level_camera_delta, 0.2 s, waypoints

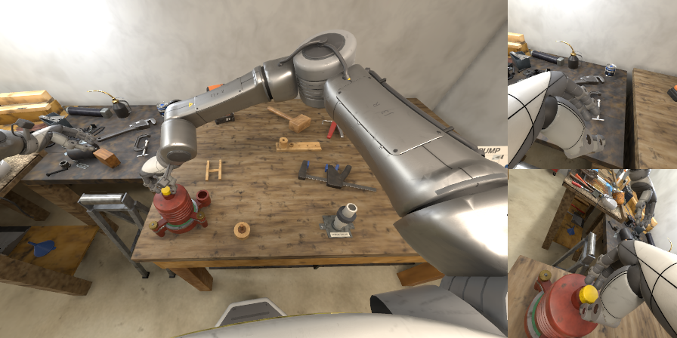R -275 483 333, 1 100 0, -97 1 26, 31, tips 15 28 134, 26 74 135, 7 74 135, -11 44 71. L -591 449 507, 54 76 35, 54 0 -84, 31, tips 15 -27 134, 25 -74 135, 7 -74 135, -11 -44 71. Base. Camera 689, 0 76 65, 100 0 0

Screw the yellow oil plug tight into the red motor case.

R500500500500500500498t500502500i500497500m500498500r500500500 L500500500t500500500i500500500m501500500r500500499 B500500500
